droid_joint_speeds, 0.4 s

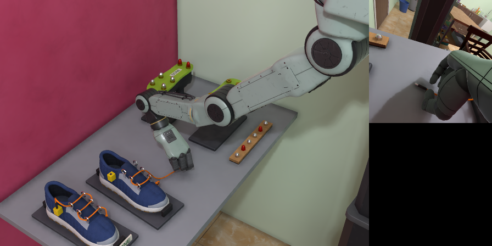R joints 1 39 36 4 -113 -159, 547 -23 814, -6 -16 -99, -95 32 1, 6, tips 22 38 129, 24 74 131, 8 53 90, -14 49 79. Torso joints 739. Base. Camera -248 897 1928, 52 -60 -61, -76 -65 -1

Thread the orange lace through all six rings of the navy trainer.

[-0.01, 0.04, -0.20, -0.06, 0.17, -0.08, 0.94, 0.000, 0.000, 0.000, 0.000, 0.000, 0.000, 0.000, 0.000, 0.000, 0.000, 0.000, 0.000, 0.000, 0.000, 0.000, 0.000]
